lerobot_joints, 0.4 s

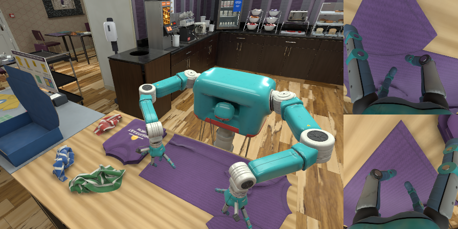R joints 84 39 -79 77 -89 82 46, 538 -156 867, -1 1 -100, -99 -15 0, 28, tips 0 -21 123, 96 0 108, 0 21 123, -96 0 109. L joints 84 49 -84 76 -85 78 18, 554 247 864, -1 0 -100, 91 -42 0, 29, tips 0 21 123, 95 0 110, 0 -21 123, -95 0 110. Torso joints 396. Base. Camera 1007 304 1590, -66 -51 -55, -60 80 -2
{"right_j1.pos": 84.1, "right_j2.pos": 39.3, "right_j3.pos": -78.7, "right_j4.pos": 77.1, "right_j5.pos": -88.9, "right_j6.pos": 82.1, "right_j7.pos": 45.9, "right_grip.pos": 22, "right_thumb_x.pos": 0.0, "right_thumb_y.pos": -20.7, "right_thumb_z.pos": 122.7, "right_index_x.pos": 96.1, "right_index_y.pos": 0.0, "right_index_z.pos": 108.3, "right_middle_x.pos": 0.0, "right_middle_y.pos": 20.6, "right_middle_z.pos": 122.9, "right_ring_x.pos": -95.8, "right_ring_y.pos": 0.0, "right_ring_z.pos": 108.8, "left_j1.pos": 84.0, "left_j2.pos": 49.2, "left_j3.pos": -83.8, "left_j4.pos": 76.2, "left_j5.pos": -84.6, "left_j6.pos": 78.3, "left_j7.pos": 18.2, "left_grip.pos": 23, "left_thumb_x.pos": 0.0, "left_thumb_y.pos": 21.2, "left_thumb_z.pos": 123.1, "left_index_x.pos": 95.0, "left_index_y.pos": 0.0, "left_index_z.pos": 109.7, "left_middle_x.pos": 0.0, "left_middle_y.pos": -21.0, "left_middle_z.pos": 122.9, "left_ring_x.pos": -94.7, "left_ring_y.pos": 0.0, "left_ring_z.pos": 109.9, "t1.pos": 396.4, "forward.pos": 0.0, "left.pos": 0.0, "turn_left.pos": 0.0}

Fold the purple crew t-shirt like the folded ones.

{"right_j1.pos": 84.2, "right_j2.pos": 33.6, "right_j3.pos": -78.8, "right_j4.pos": 63.3, "right_j5.pos": -88.8, "right_j6.pos": 81.5, "right_j7.pos": 39.4, "right_grip.pos": 22, "right_thumb_x.pos": 0.0, "right_thumb_y.pos": -20.8, "right_thumb_z.pos": 122.7, "right_index_x.pos": 96.0, "right_index_y.pos": 0.0, "right_index_z.pos": 108.6, "right_middle_x.pos": 0.0, "right_middle_y.pos": 21.0, "right_middle_z.pos": 123.0, "right_ring_x.pos": -95.9, "right_ring_y.pos": 0.0, "right_ring_z.pos": 108.7, "left_j1.pos": 84.0, "left_j2.pos": 39.5, "left_j3.pos": -83.2, "left_j4.pos": 54.8, "left_j5.pos": -83.6, "left_j6.pos": 79.4, "left_j7.pos": 4.6, "left_grip.pos": 23, "left_thumb_x.pos": 0.0, "left_thumb_y.pos": 21.7, "left_thumb_z.pos": 123.1, "left_index_x.pos": 96.7, "left_index_y.pos": 0.0, "left_index_z.pos": 108.0, "left_middle_x.pos": 0.0, "left_middle_y.pos": -20.7, "left_middle_z.pos": 123.0, "left_ring_x.pos": -97.0, "left_ring_y.pos": 0.0, "left_ring_z.pos": 107.8, "t1.pos": 396.3, "forward.pos": 0.0, "left.pos": 0.0, "turn_left.pos": 0.0}
